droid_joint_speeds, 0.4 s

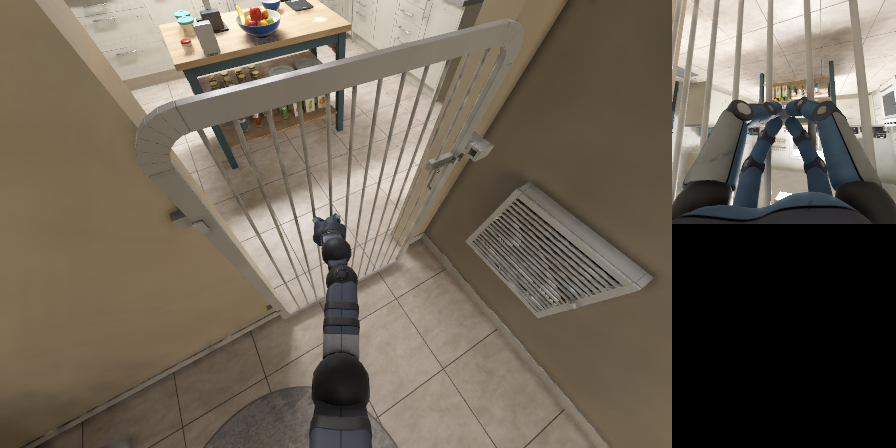R joints 2 42 43 -11 -37 -46, 693 33 306, 72 13 -68, 35 78 52, 12, tips 0 -14 146, 14 0 147, 0 14 146, -14 0 147. Torso joints 470. Base. Head 0 58. Camera 269 0 994, 53 0 -85, 0 -100 0

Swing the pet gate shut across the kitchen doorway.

[0.03, -0.14, 0.27, -0.04, -0.13, 0.03, 0.89, 0.000, 0.000, 0.000, 0.000, 0.000, 0.000, 0.001, 0.002, 0.003, 0.000, 0.000, 0.000, 0.000, 0.000, 0.000, 0.000, 0.00, 0.00]
